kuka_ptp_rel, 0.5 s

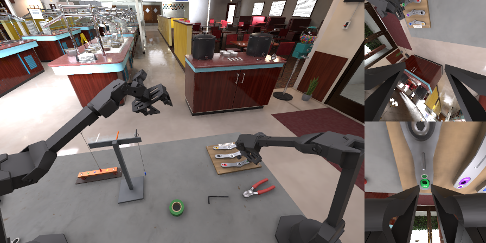R joints 25 17 112 -37 61 117, 439 -415 37, 17 -51 -85, 94 33 -1, 19. L joints 47 22 45 1 65 47, 461 31 365, 49 -56 -67, 16 81 -56, 66. Camera -73 -6 684, 80 -6 -59, -7 -100 0

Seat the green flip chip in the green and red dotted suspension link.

R: PTP_REL {A1 -0.19, A2 -2.23, A3 -0.82, A4 1.35, A5 2.79, A6 -2.70}
R: GRIP(19.2)
